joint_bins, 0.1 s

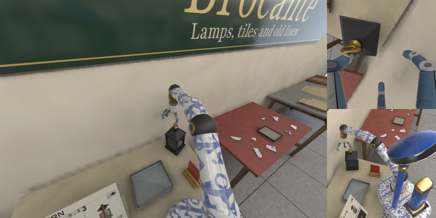R joints -13 48 12 51 -10 72 -14, 667 204 287, 16 5 -99, 78 60 16, 113, tips 0 -68 146, 54 31 147, -55 31 147. Torso joints 585. Base. Camera 27 165 826, 80 13 -58, 16 -99 0

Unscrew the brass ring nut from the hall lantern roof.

131 126 128 133 129 126 126 201 128 129 128 128 128 128 128 128 128 128 128 128 128
